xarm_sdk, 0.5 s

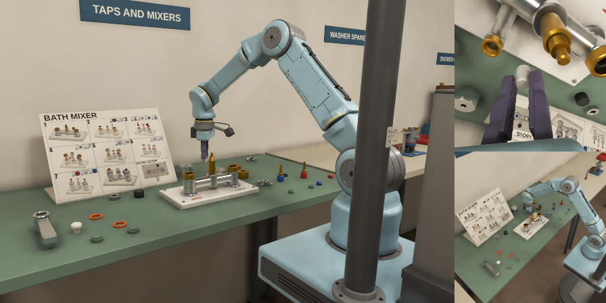R 619 89 130, 0 0 -100, -71 71 0, 14. Base. Camera -388 697 397, 80 -56 -21, -57 -82 1
arm.set_servo_cartesian([619.3, 89.0, 130.4, 180.0, 0.1, -135.0])
arm.set_gripper_position(170)
base.move(0.0, 0.0, 0.0)

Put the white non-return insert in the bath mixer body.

arm.set_servo_cartesian([631.4, 49.2, 120.2, 180.0, 0.1, -135.6])
arm.set_gripper_position(116)
base.move(0.0, -0.2, 0.0)
